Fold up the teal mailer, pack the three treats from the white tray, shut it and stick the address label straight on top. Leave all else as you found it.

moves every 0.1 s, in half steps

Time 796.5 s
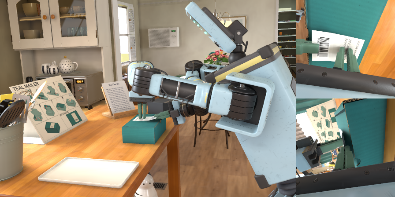C511 R504588609407526527525596493000e560543664 L490591613497600501404497528008e496535536

L500520498
hold
hold
R500498500500500502512 L500516498
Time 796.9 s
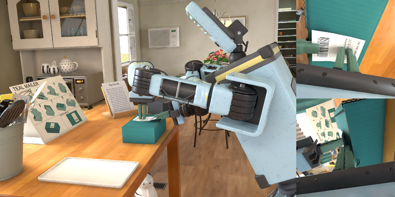C511 R504589609408527527526596493000e560543664 L490591613497600501404497528008e496536535

L500512498
R511498496
R524502493e497494497
R533500491
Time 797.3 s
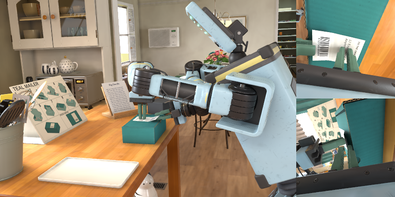C511 R506588608407525527524597492011e559543664 L490592613497600501404497528008e496536535

R535498491 L500510500
R524498493 L498500500
L494490501
L478490505
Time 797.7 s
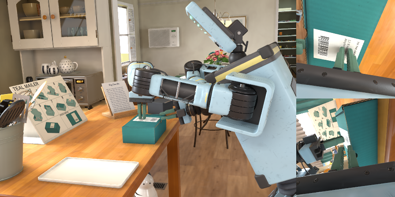C511 R511587607407526527524597492012e559543663 L489591613497600501404497528009e496536536

L469496510
L476510507
L489516504
L496512501
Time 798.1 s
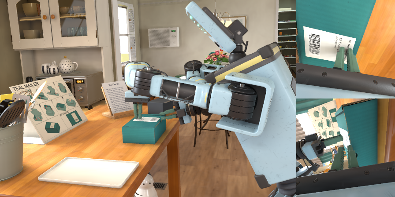C511 R511587607407526527524597492012e559543663 L485591615497600501404497528009e497537538

R500502500 L498508500
L500500498
L509492498
L535490489e497482487
